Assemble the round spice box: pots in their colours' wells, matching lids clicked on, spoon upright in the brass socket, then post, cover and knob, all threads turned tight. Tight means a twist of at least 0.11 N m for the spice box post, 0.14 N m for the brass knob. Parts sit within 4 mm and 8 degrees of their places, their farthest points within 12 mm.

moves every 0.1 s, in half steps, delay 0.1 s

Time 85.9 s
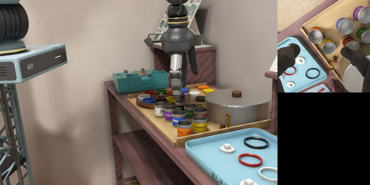C515 R526557478501600505530495595076t500444676i530624658m500543678r470624658e450399473

R502546560501502498500t500510500
R502544549503502499500t500501500m500498500
R500538538503502499500t500503499i500499500m500492499r500499500
R498532525t500502500i500501499m500499500r500501499
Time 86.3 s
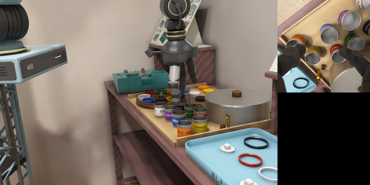C515 R526567491502600506533494594063t500453676i530624658m500540678r470624658e458403478

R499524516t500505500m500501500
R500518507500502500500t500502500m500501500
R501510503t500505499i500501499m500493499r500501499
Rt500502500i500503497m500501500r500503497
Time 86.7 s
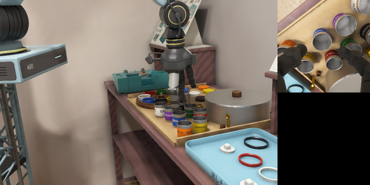C515 R526572495502600507533493594059t500456676i530622660m500538678r470622660e462406480

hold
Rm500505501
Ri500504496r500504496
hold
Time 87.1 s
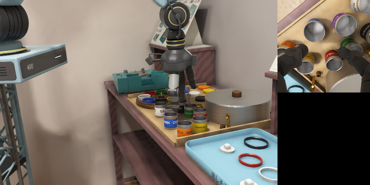C515 R526573495502600506534493594058t500458676i530621660m500539678r470621660e463407480

hold
Ri500503497r500503497
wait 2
R497490498500502500500
R494480498500508500500i500503497r500503497
R488478497500518500500
R483486497500526500500
R480498494500534500500i500503497r500503497
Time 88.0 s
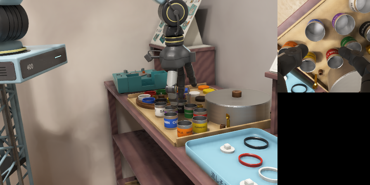C515 R525570495503600506540493592058t500458676i530620661m500539678r470620661e460404481

R478508493500538500500m500501500
R478520493500538500500i500503497r500503497
R480528494500532500500i500503497r500503497
R485532498500522500500i500506494r500506494
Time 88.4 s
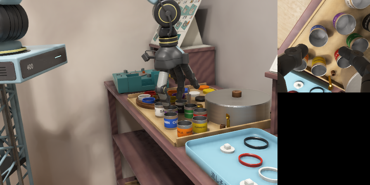C515 R521571493505600506561493579058t500458676i530619662m500539678r470618662e459402484

R491530499500514500500
R496520500
hold
hold
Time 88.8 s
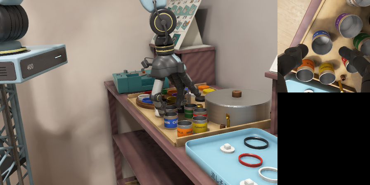C515 R519577493505600505570493571058t500458676i530619662m500540678r470619662e462405486

hold
R503514499
R501528498
R500534500
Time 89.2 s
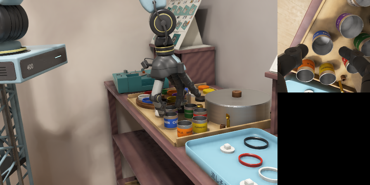C515 R519577493505600505570493571058t500458676i530619662m500540678r470619662e463405486

R500528500t500502500m500498500
R499518502t500505500m500495500
R500512500t500508500m500491500
Rt500511500m500489500
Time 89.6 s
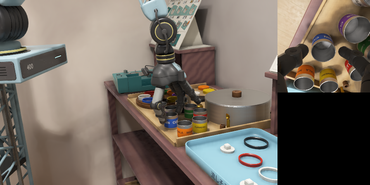C515 R519584493505600505570493571056t500459676i530619662m500538678r470619662e467409485

Rt500502500i500505495m500497500r500505495
Rt500506499i500503497m500492498r500503497
Rt500509497i500499500m500485495r500499500
Rt500512497i500496503m500482495r500496503
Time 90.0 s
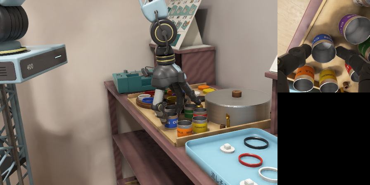C515 R519584493505600505570493571043t500465676i530619662m500532678r470619662e468410485

Ri500495504m500484495r500495504
R500498500t500512497i500496503m500483495r500496503
R500486500i500498502r500497502
R499470502i500498501
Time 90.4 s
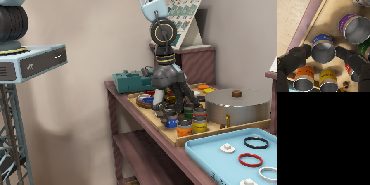C515 R519584493505600505570493571040t500466676i530611668m500530677r470612668e468410485

R497444512
R493424526i500499501r500497502
R487416551
R483424572
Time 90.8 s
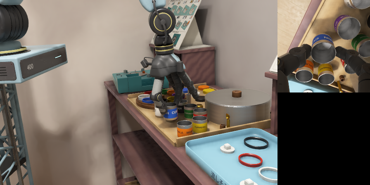C515 R518574495505600505570492571040t500466676i530605672m500530677r470608670e460403487

R479446593
R475464603
R474482609
R473494611
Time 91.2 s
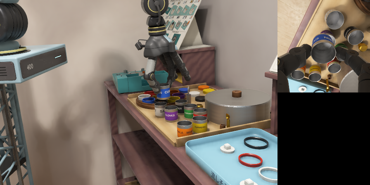C515 R515563510506600505570493571040t500466676i530608670m500530677r470606671e451394499

R473506611
R474512609
R473520606
R473528603
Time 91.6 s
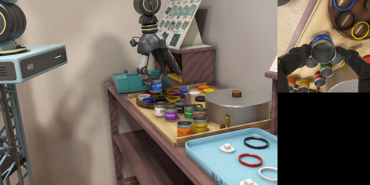C515 R509562535505600505570493571040t500466676i530608670m500530677r470606671e450393512

R474536597
R480540584500500500500
R485536557
R492528531
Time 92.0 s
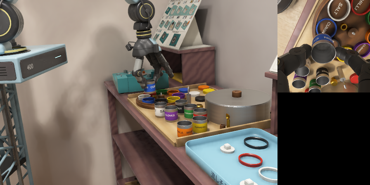C515 R503569555505600505570493571040t500466676i530608670m500530677r470606671e453397527

R496514510
hold
R500500500
hold
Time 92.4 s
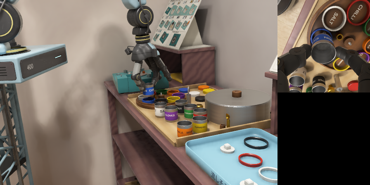C515 R502573559505600505570493571040t500466676i530608670m500530677r470606671e455400531

hold
R498510499
R498522499501500503500
R498528499
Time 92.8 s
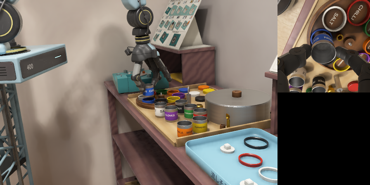C515 R502575559505600505570493571040t500466676i530608670m500530677r470606671e456400531

R500526500
R500518500
R500512500
R500506500
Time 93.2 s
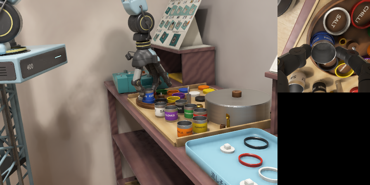C515 R502579559504600505570494571040t500466676i530608670m500530677r470606671e460404532

hold
hold
hold
R501502498t500509498m500488497
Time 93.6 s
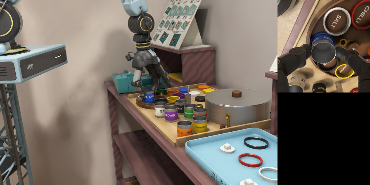C515 R502580559504600505570494571040t500466676i530608670m500530677r470606671e461404532

Rt500503499m500496499
R500502500t500499500m500501500
hold
Rt500499500
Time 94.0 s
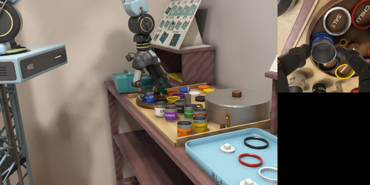C515 R502580559504600505570494571043t500465676i530608670m500531678r470606671e461404532

Rt500499500m500500499
Rt500497500m500502500
Rt500494500i500505496m500506500r500506496
Ri500509494m500506501r500510493
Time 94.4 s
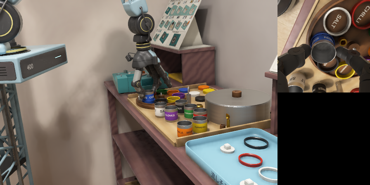C515 R502580559504600505570494571046t500464676i530608670m500533677r470606671e461405532

R501492498t500497500i500509493r500513490
R500482496i500512491r500511491
R506468480500496500500i500509492r500509492
R512458458500492500500t500499500i500507494m500501500r500509492
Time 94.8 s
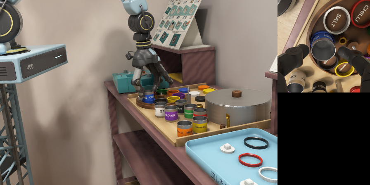C515 R502579559504600505570494571054t500460676i530617663m500538678r470616665e460403532

R519462432500486500500t500497500m500503500r500507493
R524472413500482500500i500502498
R529488402500480500500t500498500r500503497
R530500400500480500500
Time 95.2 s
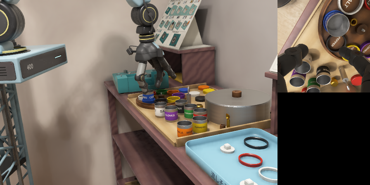C515 R506571544504600505562493578059t500458676i530624657m500540678r470619662e457399519

R527514408501480498500r500506495
R524522421501484498500
R518526445500488500500
R510524469
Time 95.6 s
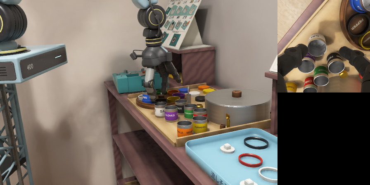C515 R512574526504600506551493585059t500458676i530624657m500540678r470623659e461401504

R503516488
hold
hold
R500500500
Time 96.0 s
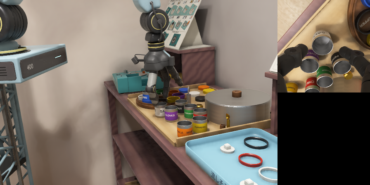C515 R513577524503600506550493586059t500458676i530624657m500540678r470625657e464404501

hold
R500510500
R500524500501498498500
R500532500
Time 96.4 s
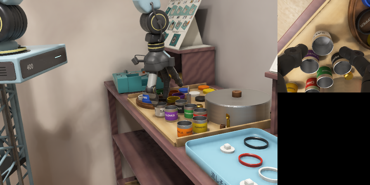C515 R513578524503600506550493586059t500458676i530624657m500540678r470625657e464404501

R500530500m500499500
R500522500t500504500m500496500
R500512500t500507500m500492500
R500506500t500510500m500489500
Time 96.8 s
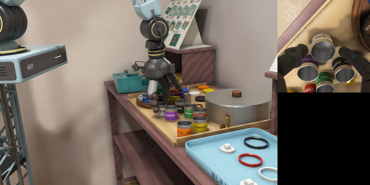C515 R513584524504600507549492587056t500459676i530624657m500539678r470625657e468408501

Rt500504500m500498500
Rt500504500i500499502m500494499r500499501
Rt500507499i500495504m500488497r500496504
Rt500511497i500493506m500481495r500492507
Rt500511497i500492506m500484495r500491508
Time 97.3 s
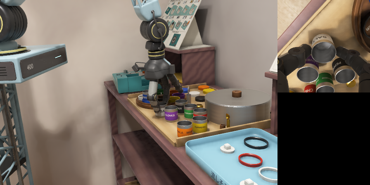C515 R513584524504600507549492587043t500465676i530623658m500531678r470624658e469408502

Rt500513497i500492506m500483495r500492506
R498492499i500492506r500491506
R498480499i500492505r500492506
R497460508500502500500i500492505r500492505
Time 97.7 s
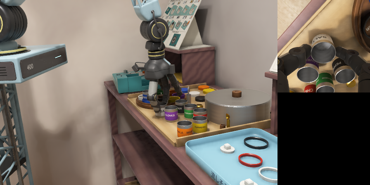C515 R513584524504600507549492587041t500466676i530615664m500530678r470614666e469408502

R495440518500506500500i500492505r500492505
R489430540500512500500i500492505r500498501
R480430561500518500500i500492505e440452554
R476442579499524502500i500491504e445460569
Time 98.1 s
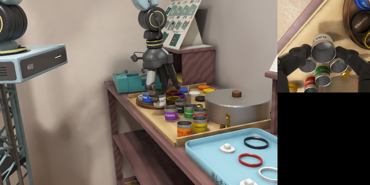C515 R512573527505600506553492585040t500466676i530604671m500530678r470600675e460401503

R476452591499528502500
R473466592499530502500i500495502
R471476595500530500500
R470488597500528500500
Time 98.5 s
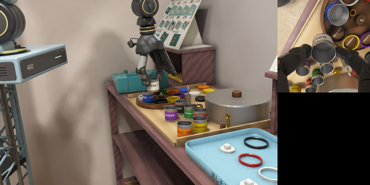C515 R507563545505600505568493573040t500466676i530596675m500530678r470602674e450394518

R472496596500528500500
R475506588500526500500
R476514579502524501500
R483520558502516501500
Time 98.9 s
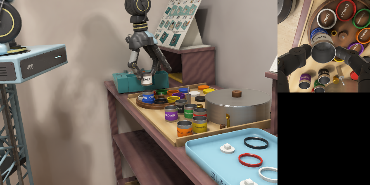C515 R501562564506600504581493558040t500466676i530595676m500530678r470603674e445393533

R490522534501510498500
R496516514
hold
hold
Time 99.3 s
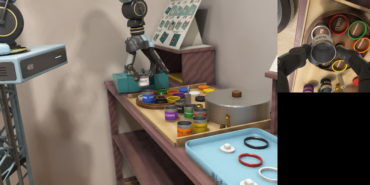C515 R498566573507600504586492550040t500466676i530595676m500530678r470603674e445396541

hold
hold
R500514500
R498530499499502502500
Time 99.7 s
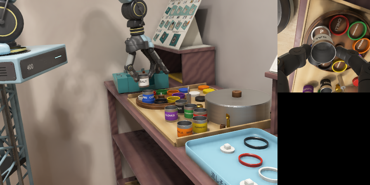C515 R498566573507600504586492551040t500466676i530595676m500530678r470603674e445396541

R498544499
R500548500
R499544497
R501536498
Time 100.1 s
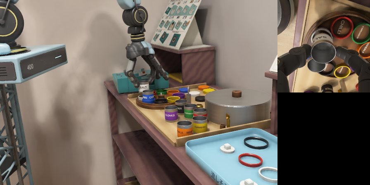C515 R498574573506600503586493550040t500466676i530595676m500530678r470603674e451401544

R500522500
R500514500
hold
R498502499
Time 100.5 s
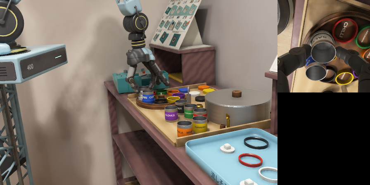C515 R498580573506600503586493550040t500466676i530595676m500530678r470603674e455404546

hold
hold
R500502500t500509498m500487497r500504497
Rt500503499m500496499r500502499
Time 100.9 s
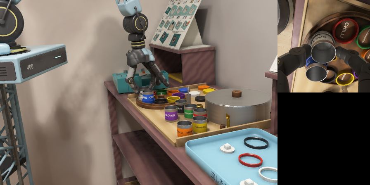C515 R498580573506600503586493550040t500466676i530595676m500530678r470603674e455404547

R500502500t500499500m500501500r500501500
hold
Rt500499500
Rt500499500m500500499r500499500
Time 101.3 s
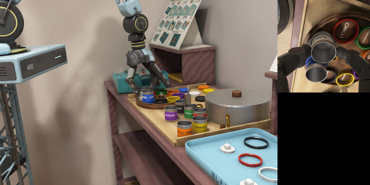C515 R498580573506600503586493550044t500465676i530595676m500532678r470602674e455405547

Rt500497500i500505498m500503500r500504498
Rt500494500i500513493m500507500r500510493
Ri500520489r500515490
R499492497t500497500i500520488m500504500r500512491
R502480494i500517488r500512491
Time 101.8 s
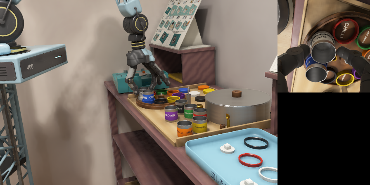C515 R498580573506600503586493550051t500461676i530602673m500536678r470608670e455405547

R507464478500504500500i500510492r500506495
R513452454500510500500t500499500i500505495m500501500r500509492
R520452427500516500500t500498500i500505496m500502500r500505496
R524458409500520500500r500505496
